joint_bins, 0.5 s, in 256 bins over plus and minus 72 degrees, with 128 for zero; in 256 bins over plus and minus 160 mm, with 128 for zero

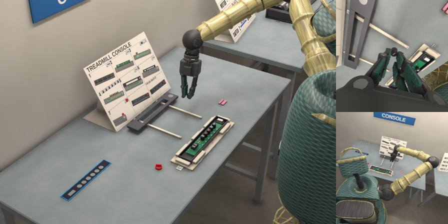R joints 141 54 37 119 -60 -62 -46, 629 -266 126, 0 20 -98, -100 -1 0, 16. Torso joints 568. Base. Camera 136 1309 1171, 29 -77 -57, -94 -35 0

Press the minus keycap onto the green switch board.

122 112 140 144 129 138 130 0 128 128 128 128
